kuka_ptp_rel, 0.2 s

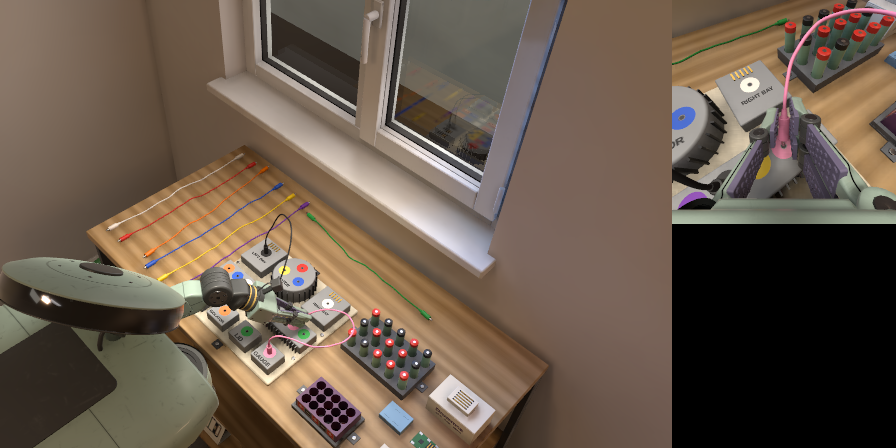R joints -110 70 88 141 96 55 7, 624 81 858, 65 -45 -61, -58 -82 0, 12. Torso joints 617. Base. Camera -35 -614 2170, 52 47 -71, 70 -71 4

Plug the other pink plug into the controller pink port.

PTP_REL {A1 -0.53, A2 0.17, A3 0.02, A4 0.19, A5 -0.34, A6 0.21, A7 0.40}
GRIP(9.7)
